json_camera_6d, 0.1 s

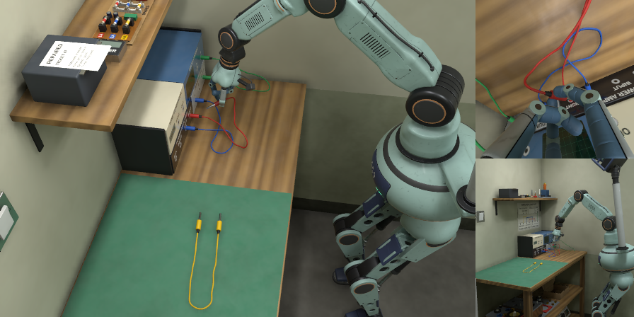R -54 -188 1638, -18 65 74, -89 20 -40, 18, tips 0 29 101, 11 0 143, -11 1 143. Base. Camera 1211, -2 -66 -75
{"arm": {"position": [-0.054, -0.188, 1.638], "rotation": [0.410, 0.732, -0.544, -0.893, 0.203, -0.401], "gripper": 0.018, "thumb": [0.000, 0.029, 0.101], "index": [0.011, 0.000, 0.143], "middle": [-0.011, 0.001, 0.143]}, "base": [0.000, 0.000, 0.000]}

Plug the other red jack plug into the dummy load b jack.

{"arm": {"position": [-0.052, -0.213, 1.667], "rotation": [0.199, 0.783, -0.590, -0.951, 0.009, -0.309], "gripper": 0.003, "thumb": [0.000, 0.029, 0.101], "index": [-0.007, -0.002, 0.133], "middle": [0.007, -0.001, 0.133]}, "base": [0.000, 0.000, 0.000]}
